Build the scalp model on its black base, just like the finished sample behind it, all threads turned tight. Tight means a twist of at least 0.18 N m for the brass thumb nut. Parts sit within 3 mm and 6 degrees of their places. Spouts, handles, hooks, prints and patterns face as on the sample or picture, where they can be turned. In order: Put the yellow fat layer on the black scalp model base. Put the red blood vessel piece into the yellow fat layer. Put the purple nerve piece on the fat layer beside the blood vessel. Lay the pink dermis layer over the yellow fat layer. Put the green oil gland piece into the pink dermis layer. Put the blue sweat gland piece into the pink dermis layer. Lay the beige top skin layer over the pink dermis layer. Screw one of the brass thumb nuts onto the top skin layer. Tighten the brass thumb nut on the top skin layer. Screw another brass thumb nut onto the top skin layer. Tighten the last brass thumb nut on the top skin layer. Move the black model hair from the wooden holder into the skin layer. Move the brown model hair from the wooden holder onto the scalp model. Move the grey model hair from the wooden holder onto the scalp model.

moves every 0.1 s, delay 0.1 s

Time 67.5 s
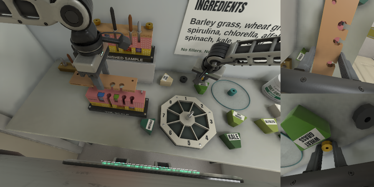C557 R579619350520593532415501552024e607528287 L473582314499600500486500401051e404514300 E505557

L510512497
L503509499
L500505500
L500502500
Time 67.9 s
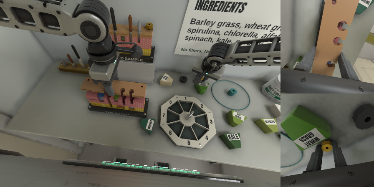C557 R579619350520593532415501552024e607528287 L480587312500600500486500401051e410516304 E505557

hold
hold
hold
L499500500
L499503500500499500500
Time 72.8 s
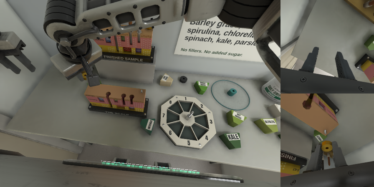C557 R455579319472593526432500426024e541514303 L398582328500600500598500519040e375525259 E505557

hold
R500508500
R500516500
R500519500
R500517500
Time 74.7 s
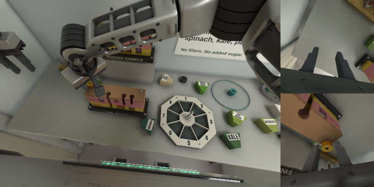C557 R456590320472593526433500426035e540519303 L398582328500600500598500519040e375525259 E505557

R500490500 L510499499
R504484500499503500500 L521500497
R511482499498506501500 L535500495
R524486498495512503500 L547499494
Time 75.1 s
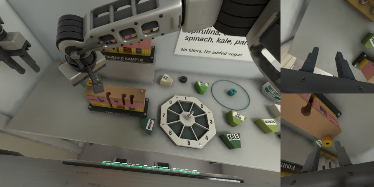C557 R457585320473593526431500428035e541517303 L405582327500600500598500519040e376525260 E505557

R540494498492520504500e536489503 L555499493e507490522
R552499498491527505500 L559500492e511488527
R559500496490531505500 L560499491e515489532
R562500496489533505500 L559500491e519489535
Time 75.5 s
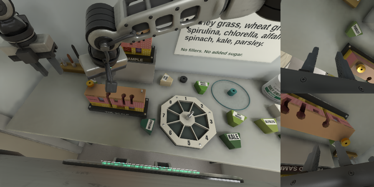C557 R475583318474594524412488454035e556513304 L429582324499600500598501519040e379521269 E505557

R563501496489533505500 L557500492e522490536
R564502496489534505505 L548500493e523491532
R564501496489534504500 L536500495
R563500496490534504500 L522501497
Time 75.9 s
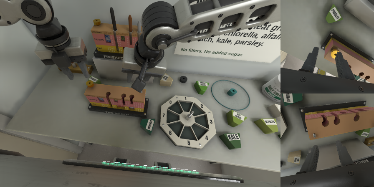C557 R502583317478595520403476505040e580511300 L451582320499600500598501519040e388517284 E505557

R563500496490534504500 L510502499
R564501495491534503500 L503503500
R563501496491534503500e547503461 L501504500
R563500496491534503500e543504457 L500503500
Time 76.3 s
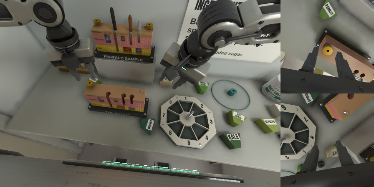C557 R530583315481597517420475554040e605513288 L455583320500600500598500519040e391516289 E505557

R563500496491534502500e540507454
R563501496492534502500e535509452
R563501496493535502500e528509452
R564500496493535502500
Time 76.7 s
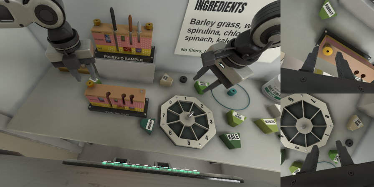C557 R557583313485598513459481589040e622516268 L455584320500600500598500519040e391517289 E505557

R564500496493534501500
R563500496493534501500 L500500500
R563500497494535501500
R563500497494535500500
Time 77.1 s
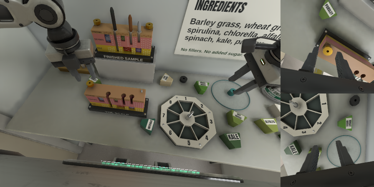C557 R584583311488599510510491599040e631521248 L455583320500600500598500519040e391516289 E505557

R563500496494535500500
R563500496494535500500
R563500496495535499500
R563501497495535499500
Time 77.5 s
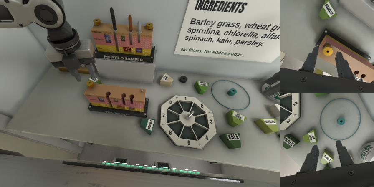C557 R612583309491599507559500581040e633525236 L455583320500600500598500519040e391517289 E505557

R564503497496535499500
R562509497496534498500
R561520496496533498500
R558530497497532498500
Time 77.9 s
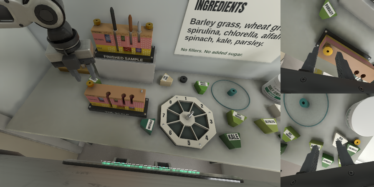C557 R639586308495600503591503540040e633526234 L455583320500600500598500519040e391517289 E505557

R554538498497530497500e498497520 Le501500500
R548543498498526497500
R542543500499522497500
R530540499499516498500
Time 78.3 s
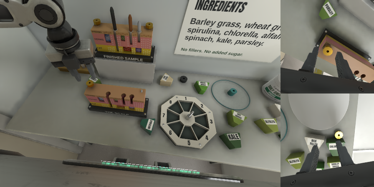C557 R661602306498600501600502498040e632526242 L455583320500600500598500519040e391516289 E505557

R516529501500508498500
R506517502500503499500
R501509502
hold
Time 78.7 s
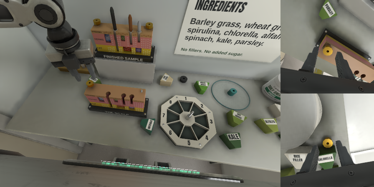C557 R668613306499600500599501486040e630530251 L455583320500600500598500519040e391516289 E505557

hold
R500500500
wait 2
R500504499500506500500 L502507498
R501507498500511500500 L503514496
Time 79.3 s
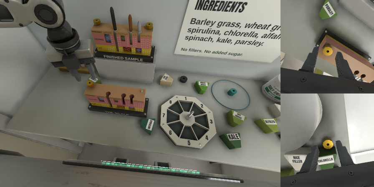C557 R668613306500600500599500486040e630530251 L455583320500600500598500519040e391516289 E505557

R501510499500510500500 L502516496
R500510500500507500500 L501512499500499500500
R499508500 L500508500
R500506500500500500500 L500504500500500500460
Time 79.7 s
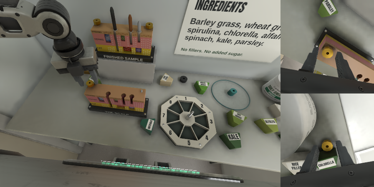C557 R668617305500600500596500473040e630532253 L456589319500600500598500520040e392519290 E505557

L500501500500501500500
R500502500500499500460
R500501500500500500500 L500500500500501500500
R500501500500501500500
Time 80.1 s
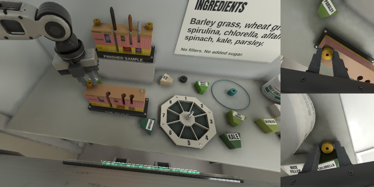C557 R668619305500600500596500473025e629532253 L456590319500600500598500519024e392519290 E505557

hold
hold
R500494500
R500485500
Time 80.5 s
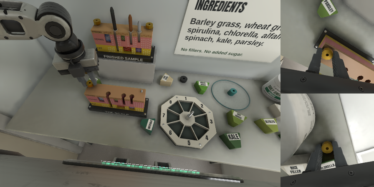C557 R668619305500600500596500472025e629532253 L456590319500600500598500519024e392519290 E505557

R499470500
R496459500500498500500
R486456500500492500500
R473460501500486500500
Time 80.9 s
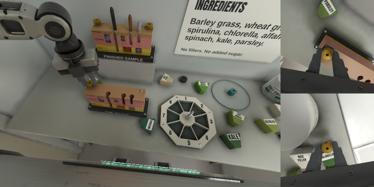C557 R667607305500600500596500473025e631528248 L456590319500600500598500519024e392519290 E505557

R458471502500478500500
R446482502500471500500
R439490503499467500500
R437493503499466501500
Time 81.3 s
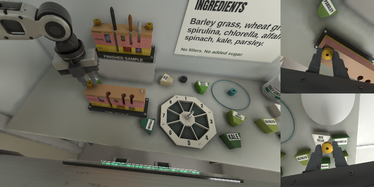C557 R650594306501600501600499504025e633526237 L456590319500600500598500519024e392519290 E505557

R436494503500466501500
R436494503500466501500e499496506
R436494503499466501500e498493513
R436493503499466501500e497491520
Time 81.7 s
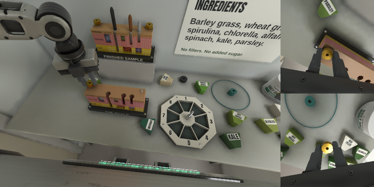C557 R623591307501600501585499552025e633526236 L456590319500600500598500518024e392519290 E505557

R436494502500466501500e496490524
R436493503500466501500
R436493503499466501500
R436494503499466501500
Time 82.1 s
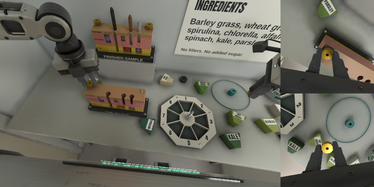C557 R596588308500600501549499587025e631522246 L456590319500600500598500518024e392519290 E505557

R437494502500466501500e482486544
R437493503500466501500e477484546
R437493503500467500500e470485549
R436493503500467500500e466488548
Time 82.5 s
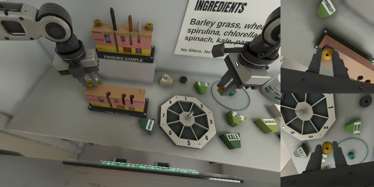C557 R568585310500600500499500600025e623516266 L456590319500600500598500519024e392519290 E505557

R437493503500466501500e460490546
R437493503500466501500e456492543
R437493503500467501500e453494539
R437493503500467501500e449496535
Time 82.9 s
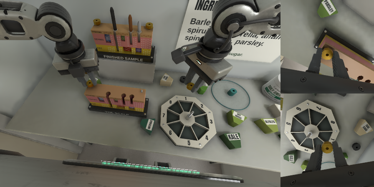C557 R541582311500600500451500587025e606511286 L456590319500600500598500518024e392519290 E505557

R438493503500467501500e447498530
R441494503500468500500e449499524
R451495502500474500500
R463496501500481501500
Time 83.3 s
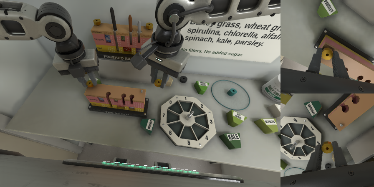C557 R514579312500600500415501553025e583510299 L456590319500600500598500518024e392519290 E505557

R479498501500488501500
R492500501
R498503501501499500500
R500504501
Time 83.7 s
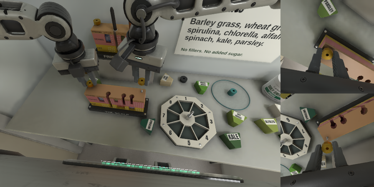C557 R504578312500600499407500536025e574510302 L456590319500600500598500518024e392519290 E505557

R500502500500500500500
hold
hold
R501500500
R501502500
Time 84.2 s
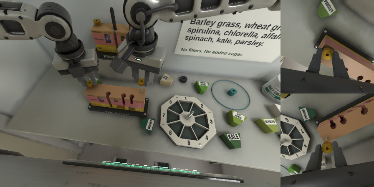C557 R503579312500600500407500535025e574511302 L456590319500600500598500518024e392519290 E505557

R500508500
R500515499
R500518499
R500518500
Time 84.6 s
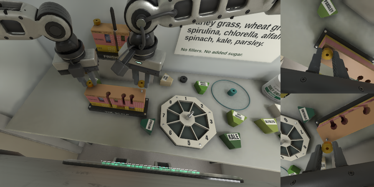C557 R504583312500600500407500536025e574513303 L456590319500600500598500518024e392519290 E505557

R500513500
R500508500
R500505500
R500504500
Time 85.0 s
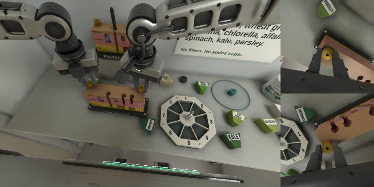C557 R504589312500600500407500536025e573516303 L456590319500600500598500518024e392519290 E505557

R500503500
R500503500
hold
hold
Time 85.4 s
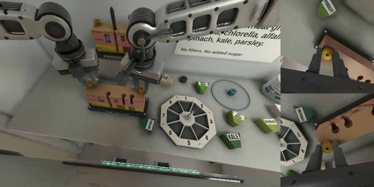C557 R504590312500600500407500536025e573516304 L456590319500600500598500518024e392519290 E505557

R500501500500523500500 L500500500500523500500
R500501500500546500500 L500500500500546500500e500498500
R500501500500556500500 L500500500500555500500
R500501500500556500500e499493499 L500500500500556500500
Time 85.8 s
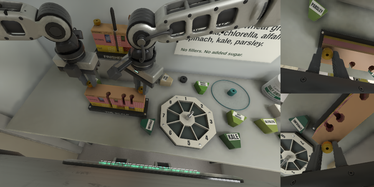C557 R504590312500600500430500572025e573516303 L456591319500600500597500476024e392519290 E505557

R500501500500556500500 L500500500500557500500
R500501500500556500500 L500500500500557500500e499499499
R500501500500556500500 L500500500500556500500
R500501500500557500500 L500500500500556500500
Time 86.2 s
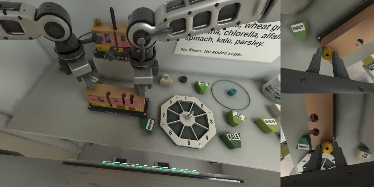C557 R504590312500600500506500600025e572513303 L456590319500600500547500412024e392519290 E505557

R500501500500557500500 L500500500500556500500e500499500
R500501500500556500500 L500500500500556500500
R500501500500556500500 L500500500500556500500
R500501500500556500500e496491499 L500500500500556500500e501499499
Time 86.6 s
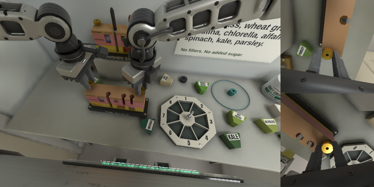C557 R504590312500600500578500562025e571512303 L456590319500600500466500406024e392519290 E505557

R500501500500556500500 L500500500500557500500
R500501499500556500500 L500500500500557500500
R500501499500556500500 L500500500500556500500e500499500
R500501499500557500500 L500500500501556500500
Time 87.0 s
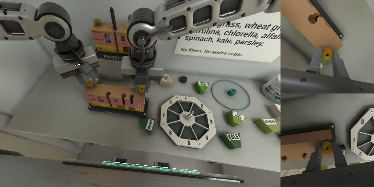C557 R504590312500600500599500484025e570508302 L456590319500600500407500462024e392519290 E505557

R500501500500557499500 L500500500500556500500
R500501500500556500500 L500500500500556500500
R500501500500556500500 L500500500500556500500e500498500
R500501500500552500500 L500500500500553500500
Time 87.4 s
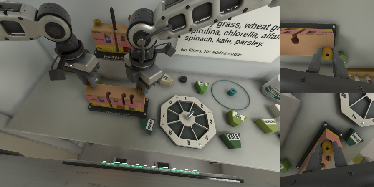C557 R504590312500600500554500416025e569505302 L456590319500600500410500543024e392520290 E505557

R500501500500533500500e494492498 L500500500500534500500
hold
R500501500500502500500
hold
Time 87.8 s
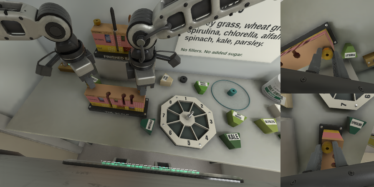C557 R504590312500600500517500402025e567502301 L456591319500600500434500575024e392519290 E505557

hold
R500500500500500500500
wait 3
R500501500500487500511 L500500500500488500512
R500501500500473500500 L500500500500474500500
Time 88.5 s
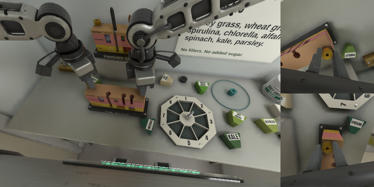C557 R504590312500600500519500402025e567502301 L456590319500600500432500574024e392519290 E505557

R500501500500458500500 L500500500500459500500
R500501500500447500500 L500500500500448500500e500500500
R500500500500442500500 L500500500500442500500
R500500500500442500500 L500500500500441500500e499498499
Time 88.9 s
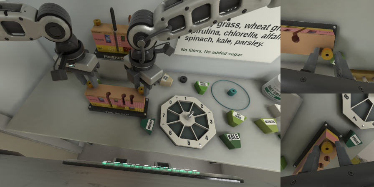C557 R504591312500600500575500434036e568505302 L456591319500600500402500517036e392520290 E505557

R500500500500441500500 L500500500500441500500
R500500500500441500500 L500500500500441500500
R500500500500441500500e502505501 L500500500500441500500e500499501
R500500500500441500500 L500500500500441500500
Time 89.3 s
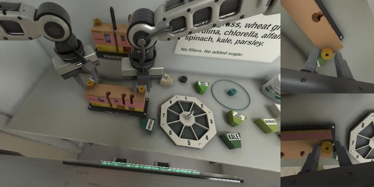C557 R504590312500600500599500515036e570509302 L456590319500600500424500435036e392520290 E505557

R500500500500441500500 L500500500500441500500
R500500500500441500500 L500501500500441500500e500498500
R499500500500441500500 L500500501500441500500
R500500500500441500500 L500499500500441500500
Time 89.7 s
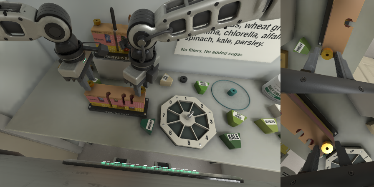C557 R504590312500600500551500586036e571512303 L456590319500600501501501400036e392519290 E505557

R500500500500441500500e501505501 L500500500500441500500
R500500500500441500500 L500501500500441500500
R500500500500441500500 L500500500500441500500
R500501500500441500500 L500500500500441500500e500498500
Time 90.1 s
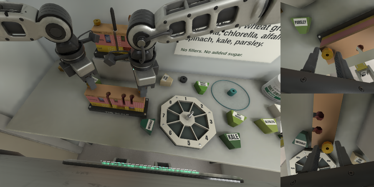C557 R504591312500600500467500594036e572515303 L456591319499600500577501437036e392520290 E505557

R500500500500441500500e501502500 L500500500500441500500
R500500500500441500500 L500500500500441499500
R500500500500441500500 L500500499500441499500
R500500500500441500500 L500500500500441500500
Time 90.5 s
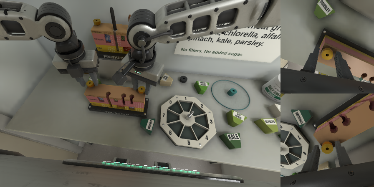C557 R504591312500600500406500535036e573516303 L456590319500600500598500519036e392519290 E505557

R500500500499442500500 L500500500500441500500e500498500
R500500500500442499500 L500500500500441500500
R500500500500441500500 L500500500500441500500
R500500500500443500500 L500500500500443500500
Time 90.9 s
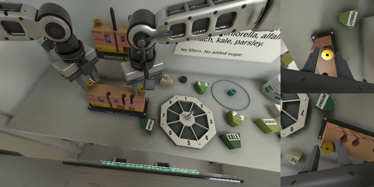C557 R504591312500600500413500451036e573518304 L456591319500600500548501588036e392519290 E505557

R500500500500454500500e499499500 L500500500500454500500e500498500
R500500500500468500464 L500500500500468500464
R500500500500482500500 L500500500500483500500
R500500500500497500500 L500500500500497500500
